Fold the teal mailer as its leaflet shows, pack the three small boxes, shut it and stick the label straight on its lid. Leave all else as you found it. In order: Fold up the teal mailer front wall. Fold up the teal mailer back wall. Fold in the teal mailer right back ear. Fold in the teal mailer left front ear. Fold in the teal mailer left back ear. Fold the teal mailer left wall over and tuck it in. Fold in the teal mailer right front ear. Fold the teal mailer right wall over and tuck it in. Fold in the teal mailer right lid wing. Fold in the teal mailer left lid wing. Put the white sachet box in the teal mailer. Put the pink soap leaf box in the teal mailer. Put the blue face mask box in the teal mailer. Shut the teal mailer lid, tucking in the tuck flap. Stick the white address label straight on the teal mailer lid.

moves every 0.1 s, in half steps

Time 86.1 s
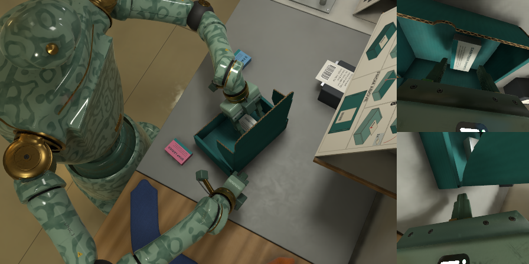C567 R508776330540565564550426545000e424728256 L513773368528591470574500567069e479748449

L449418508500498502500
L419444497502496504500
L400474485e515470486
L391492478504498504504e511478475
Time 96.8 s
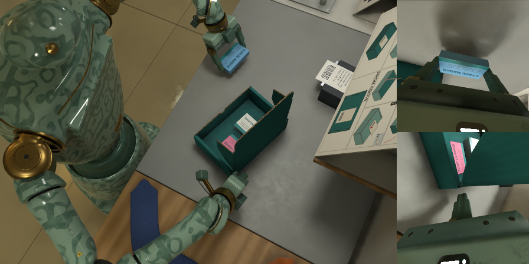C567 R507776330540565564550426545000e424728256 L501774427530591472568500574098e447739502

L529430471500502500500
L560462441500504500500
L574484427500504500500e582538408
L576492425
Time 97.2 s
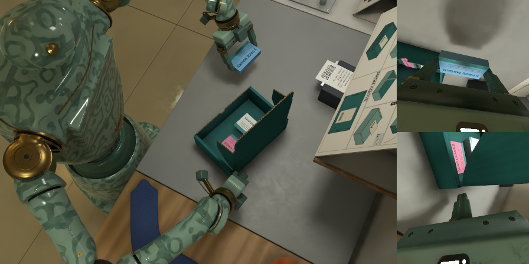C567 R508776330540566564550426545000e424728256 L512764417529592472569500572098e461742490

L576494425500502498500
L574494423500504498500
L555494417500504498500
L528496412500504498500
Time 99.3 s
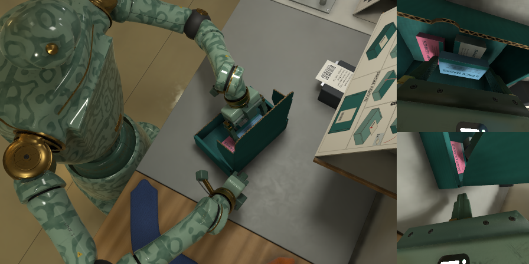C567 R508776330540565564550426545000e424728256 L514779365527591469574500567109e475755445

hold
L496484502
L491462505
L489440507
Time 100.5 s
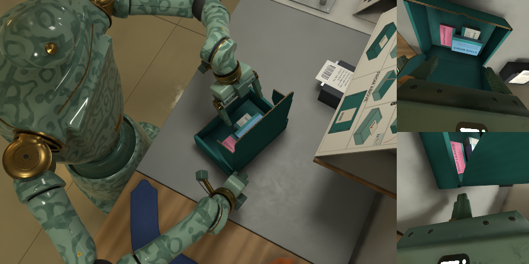C567 R507776330540565564550426545000e424728257 L508751368527591470575500567109e484736447

hold
hold
R498492500 L498492500e503480510
R498478500e493500505 L498478500e505438524
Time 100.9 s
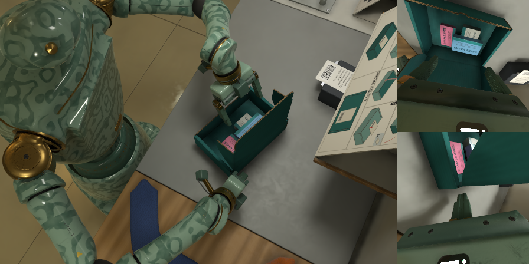C567 R508775330540565564550426545000e424728257 L508750368527591470575500567109e484734448

R498460502500500498500e487496512 L498460502500500498500e501404530
R496448502e487486514 L498446502e495394527
R498446500e489476513 L498444502e492402519
R500454500e491476513 L500452500e489420511
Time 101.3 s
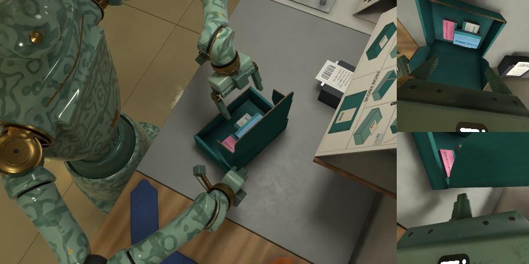C567 R507764330541565564549425545000e421725259 L508739368528591470575499567109e484713453

R500460502e494476515 L500462502e487434508
R500462500e492476517 L500462502e487436508
R500470500e492478519 L500468500e487438506
R500484500500500502500e494492517 L500482500e491454505
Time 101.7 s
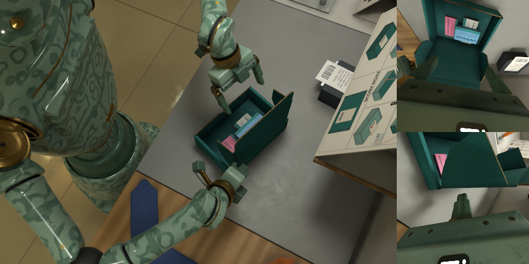C567 R507757330541565564549425545000e419720262 L508732368528591470575499566109e481699454

R500498500e497504510 Le496478504
R500502502 L502502500
hold
hold
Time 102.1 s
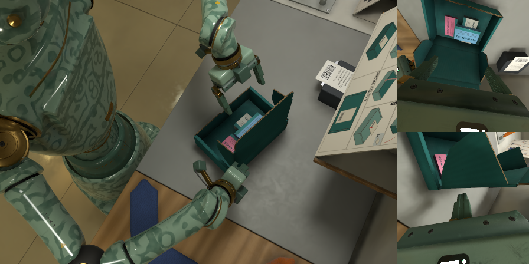C567 R508757330540565564550426544000e419720264 L508733368527591470575500567109e481697454

L496496500500500500460
L492490497501508494460
L487484495505518487460
L483478494508526483488
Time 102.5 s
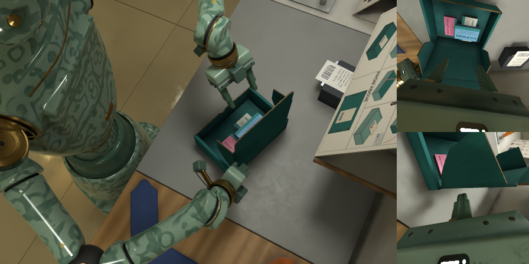C567 R508757330540565564550426544000e419720264 L507731367530590469580494560061e481696454

L481476492510530481500
L481476490510532479500
L481478488508532479500
L482478486508530481500
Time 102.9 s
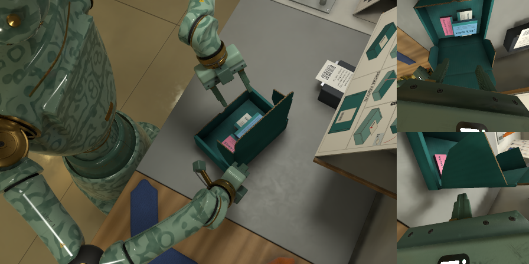C567 R508757330540565564550426544000e419720264 L503726365537587467589477539061e481694454

L488478485510530481500
L492480483510530479500
L494484481510530479500
L496484478510530479500
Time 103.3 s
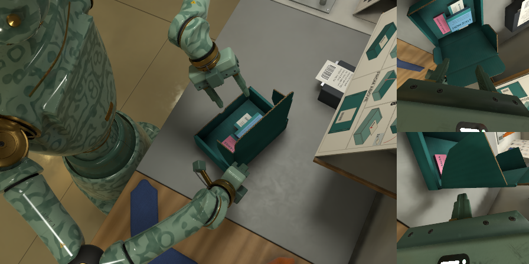C567 R508757330540565564550426544000e419720264 L501722361542584465591461517061e481693451

L499484476508530481500
L501486474508530481500
L503488472510530479500
L503488472510532479500
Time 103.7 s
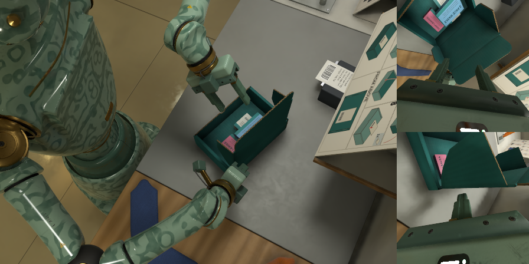C567 R508757330540565564550426544000e419720264 L502720356546579460585447494061e482694448

L503488472508532479500
L503488473508530481500
R498504500 L503486473510530481500
R500522504 L503486472510530479500
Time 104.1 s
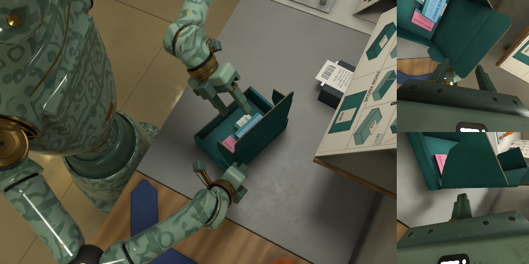C567 R508758330540565564550426544000e419720264 L502717350548575455572437471061e482695444

R501546508 L503488472508530479500
R501564510 L505488473508530479500
R501568512500500498500 L505488473508530481500
R501562508 L501488476506526483500
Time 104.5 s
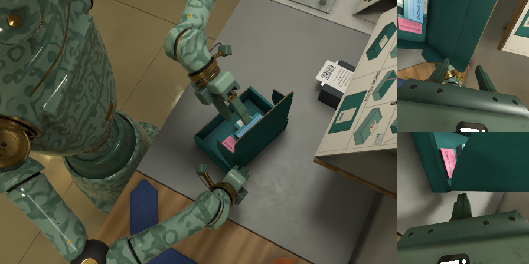C567 R508771332541565564550425544000e419727267 L504715344548571448554430453061e482696441

R501548508 L500490482506520485500
R500526504 L501494492503510492500
hold
hold
hold
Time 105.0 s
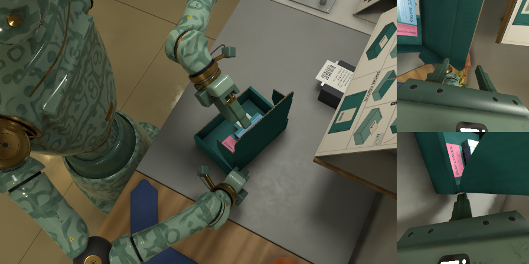C567 R508776333541565564550425544000e419730269 L504714342548570447547428449061e482696440

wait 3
R500498500
hold
hold
R497500508 L516524484500502500500
R494502519500498502500 L533548468
R494502517 L534552466502502498500
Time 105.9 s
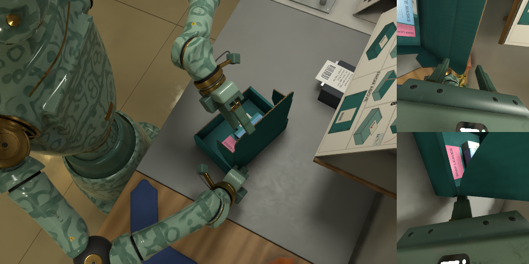C567 R508777334540565564550426545000e420730270 L507719338547570446547428448061e482700438

R495500511 L525540475502502498488
R494498505 L509528491
L494518505498500498479
L484506516487500489500e495534531
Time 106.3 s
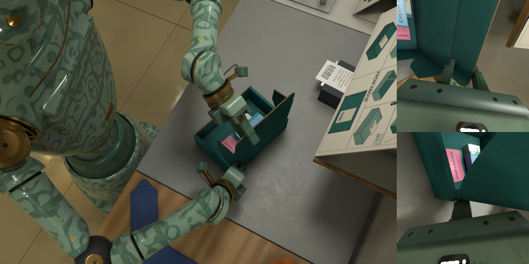C567 R507777336540565564550426545000e420730270 L510725336548569446546428448037e481704436

L478500523477500478490
L477504527471500473490
L479512525471500473490
L480518520473500475490
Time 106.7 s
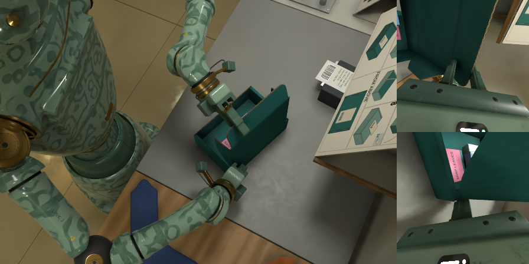C567 R507777336540565564550426545000e420730270 L505725341558548434532412464030e478715447

L482526516473500475490
L487528512471500473490
L491528509471500473490
L493520507471500473493
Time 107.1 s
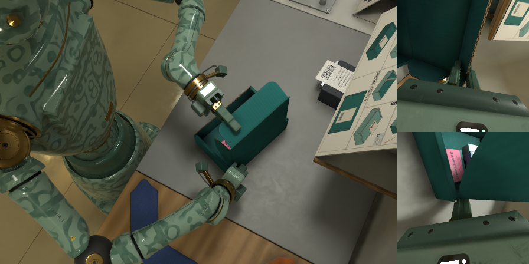C567 R507777336540565564550426545000e420730270 L503729344565522427515402484013e470730455

L494518503473500473500
L496512500471500471500
L496508500473502473540
L496480500482502484540
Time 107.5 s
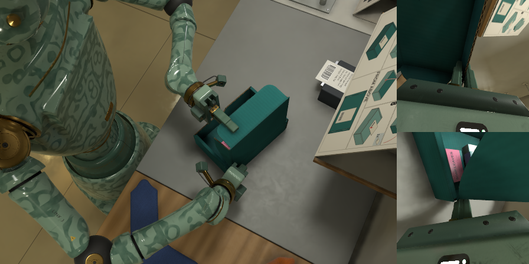C567 R507777336540565564550426545000e420730270 L502731344567497425498400502007e461743457

L494450505493500493540
L482442520498498498510
L470446536
L473432531
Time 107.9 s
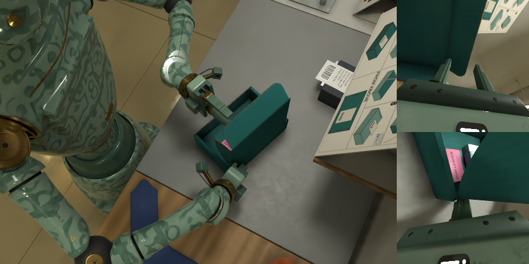C567 R507777336540565564550426545000e420730270 L498721348566490426493401508052e461741460

L488416515e531458505
L509426491
L525452471500500498492
L535482458
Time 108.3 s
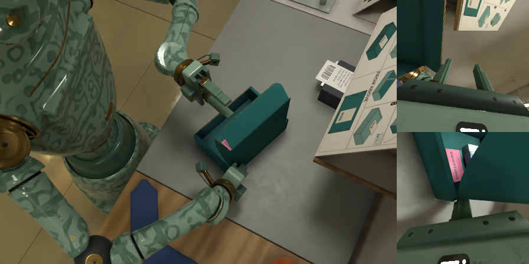C567 R507777336540565564550426545000e420730270 L499707348566490426493401508044e468734457

L537502457498500498500
L523506473
hold
R498498502 L500500500
